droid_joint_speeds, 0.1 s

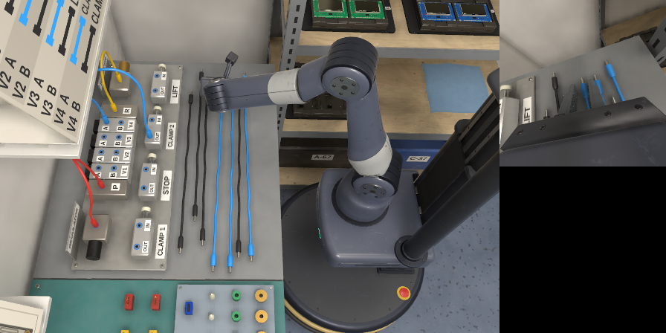R joints 18 29 93 -56 57 -75, 456 -293 35, -1 -73 -68, -100 2 -1, 23. Torso joints 301. Base. Camera 426 545 1073, -4 -48 -88, -100 1 4

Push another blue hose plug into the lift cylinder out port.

[0.00, 0.12, 0.03, -0.08, -0.05, 0.12, 0.79, 0.000, 0.000, 0.000, 0.00]
